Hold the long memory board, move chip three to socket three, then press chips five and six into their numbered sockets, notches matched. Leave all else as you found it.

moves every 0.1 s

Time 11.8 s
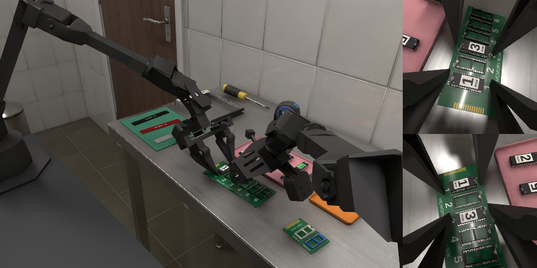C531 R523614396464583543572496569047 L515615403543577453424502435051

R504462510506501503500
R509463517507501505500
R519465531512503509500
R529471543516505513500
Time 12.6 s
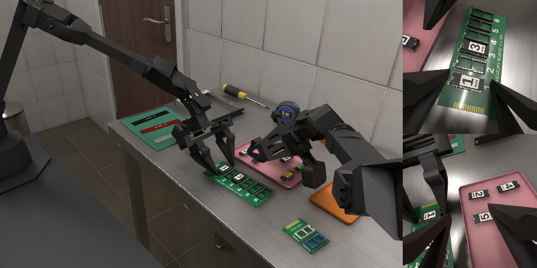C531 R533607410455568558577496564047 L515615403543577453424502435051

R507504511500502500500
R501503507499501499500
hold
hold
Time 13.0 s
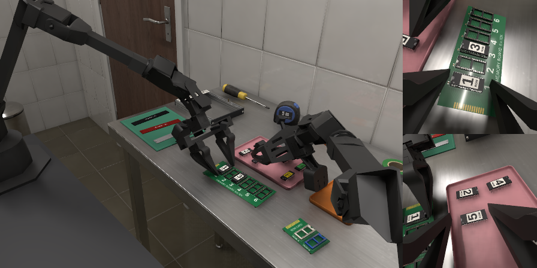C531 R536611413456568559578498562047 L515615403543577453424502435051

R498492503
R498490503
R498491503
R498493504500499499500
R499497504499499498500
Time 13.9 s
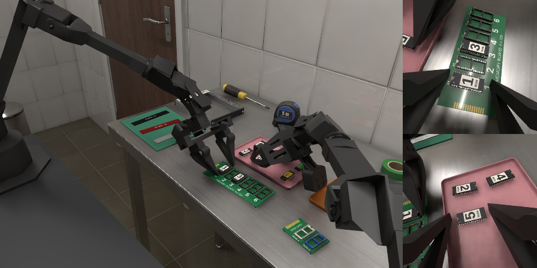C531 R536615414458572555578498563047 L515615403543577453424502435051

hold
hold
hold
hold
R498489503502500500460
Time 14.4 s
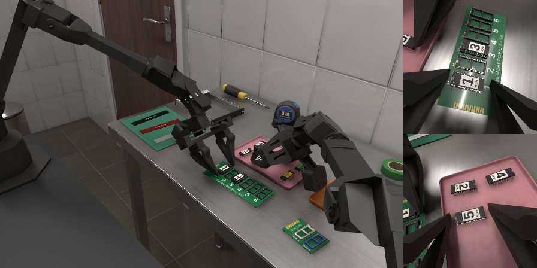C531 R536615414458573554577498563047 L515615403543577453424502435051

R498489503502500500460
R498489503502500500460
R498489503502499500490
R498489503502499500490
R499489503502500500490
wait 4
R499473505504500499500
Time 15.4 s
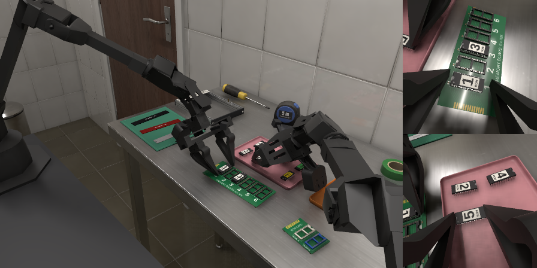C531 R536615414458573554577498563036 L515615403543577453424502435051

R499457505506499498500
R497447504508494494500
R495441501510488488500
R492443497513480480500
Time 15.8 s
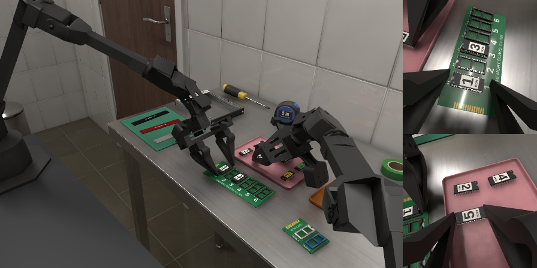C531 R536613413459575552574495567036 L515615403543577453424502435051

R491448493515473473500
R490454491516468469500
R491460488515466467500
R492462488515465467500
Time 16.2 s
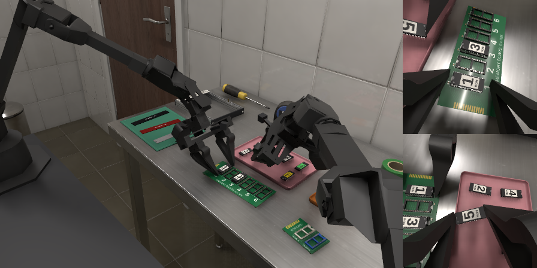C531 R534610410466581548543469585036 L515615403543577453424502435051

R493461489514464468500
R494460490513464468500
R495460489513463469500
R495461489512462469500
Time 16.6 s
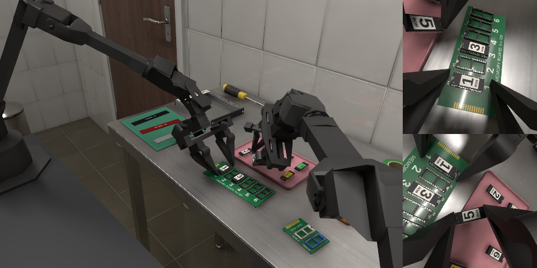C531 R532609405476587543493454589036 L515615403543577453424502435051

R496462489511462469500
R496462491511462470500
R497462492511462470500
R497462492510461471500
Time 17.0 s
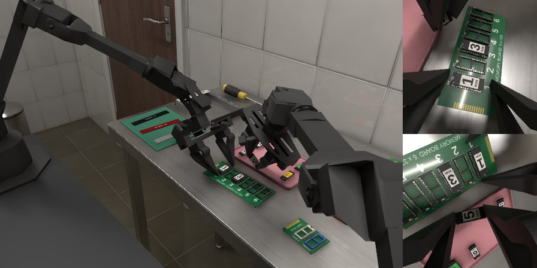C531 R531609401487591540443460572036 L515615403543577453424502435051

R497462492509461471500
R497462491508461471500
R497462491507461472500
R497462491506461472500
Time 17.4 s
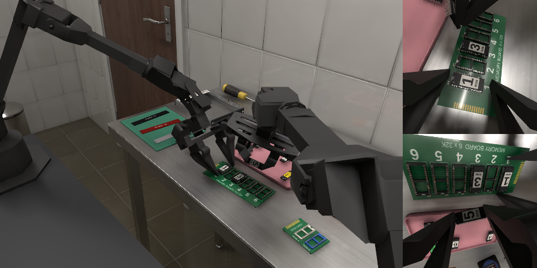C531 R531608397498592539409483537036 L515615403543577453424502435051

R497463492505460472500
R497465492505460472500
R496466493504460472500
R496467493503460473500
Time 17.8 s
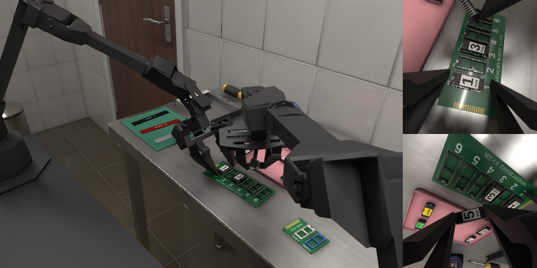C531 R531607394509592539401513492036 L515615403543577453424502435051

R496467493502460473500
R496467493502460473500
R496467494501460473500
R496467494501461472500
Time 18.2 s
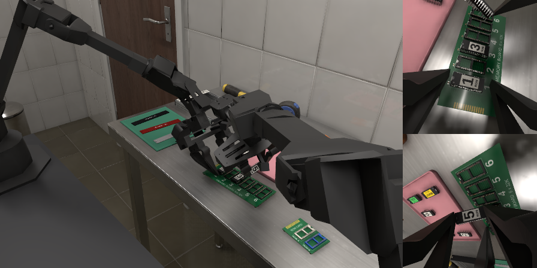C531 R530606391518590540422538450036 L515615403543577453424502435051

R496467494500461472500
R496468494499461472500
R495470495498461472500
R495471495498461473500
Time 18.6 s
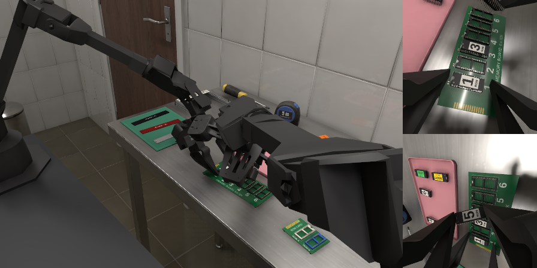C531 R529606388527586543466551421036 L515615403543577453424502435051

R494472495497461472500
R494472495497462472500
R493473495497462472500
R492474496496462472500
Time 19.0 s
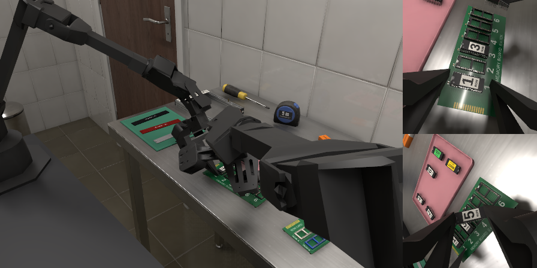C531 R528606386532582547512546412036 L515615403543577453424502435051

R492474496496463473500
R492475497496467475500
R492478497497472478500
R494490497496479481500
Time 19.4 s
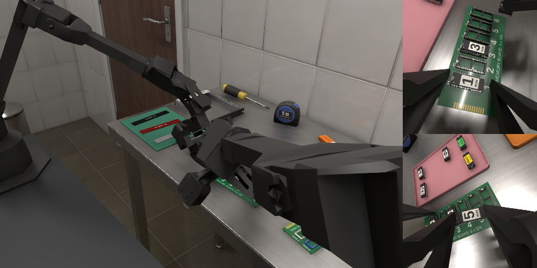C531 R526607383537577552560524423036 L515615403543577453424502435051

R496501498495486484500
R497504501497492488500
R498506503
R498504504500498495500
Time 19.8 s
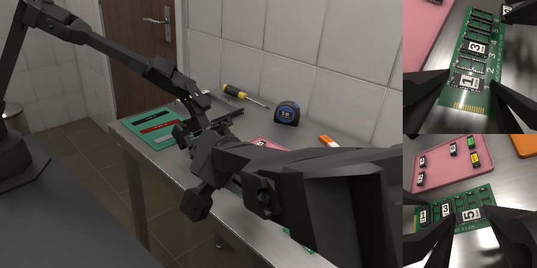C531 R525610382541574553571510430036 L515615403543577453424502435051

hold
hold
hold
R498496503501500498500
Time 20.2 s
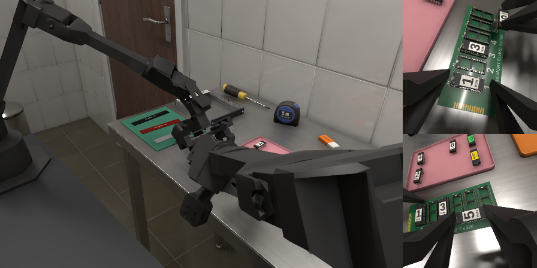C531 R525611383542574553572508431036 L515615403543577453424502435051

R498500503500500495500
R497503502499501494500
R497504502499501494500
R497502502499501495500
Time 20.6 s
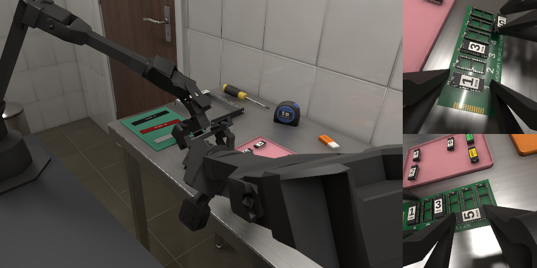C531 R525613382547573551572503430036 L515615403543577453424502435051

R498499502
R498496503
R498494504501500499500
hold
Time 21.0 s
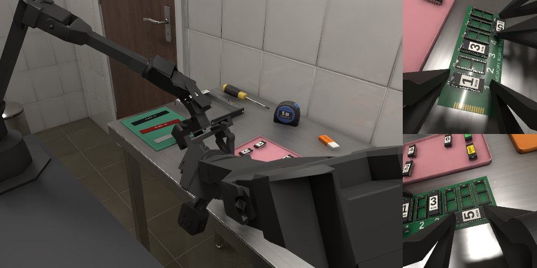C531 R525615382549572549571499430036 L515615403543577453424502435051

hold
R498493503502499500511
hold
hold
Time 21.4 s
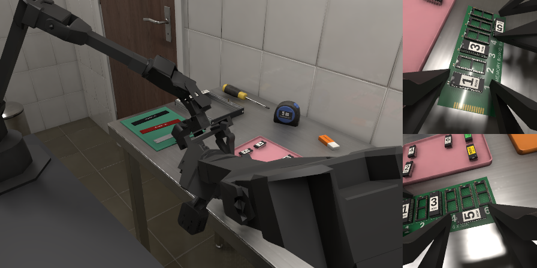C531 R525615382549572549571499430047 L515615403543577453424502435051

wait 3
R497478504503499501500
R497464506506501502500
R501456507509508506500
R506453508513517512500
